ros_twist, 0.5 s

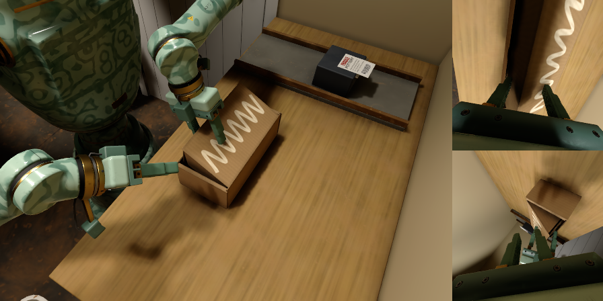R 510 -189 187, 45 76 -48, -70 -4 -72, 26. L 499 -38 121, 33 0 -94, 94 0 33, 58. Base. Camera 766 -397 669, -31 50 -81, 85 52 0

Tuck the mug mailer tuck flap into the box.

right_twist: {linear: {x: 0.000, y: 0.000, z: 0.000}, angular: {x: 0.00, y: 0.00, z: 0.00}}
right_gripper: {position: 0.026}
left_twist: {linear: {x: -0.035, y: 0.000, z: -0.021}, angular: {x: 0.01, y: 0.23, z: 0.01}}
left_gripper: {position: 0.096}
cmd_vel: {linear: {x: 0.000, y: 0.000}, angular: {z: 0.000}}
